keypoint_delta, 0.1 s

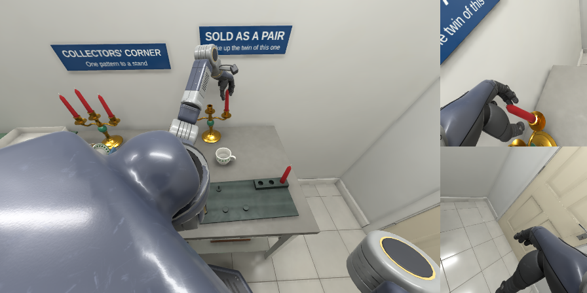R 494 471 -151, 0 100 0, 82 0 57, 96, tips 15 -12 123, 21 106 124, 4 106 125, -13 107 122, -28 104 102. L 31 387 718, 2 100 3, -55 3 -83, 38, tips 15 -21 125, 23 -73 126, 7 -73 125, -10 -40 66, -21 -39 60. Base. Head 55 46. Camera 663, 0 72 69, 100 0 0

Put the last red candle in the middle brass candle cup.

R500500500500500500500500500 L501471498498501497503500505t500501500i500499500m500499500r500500500l500500500
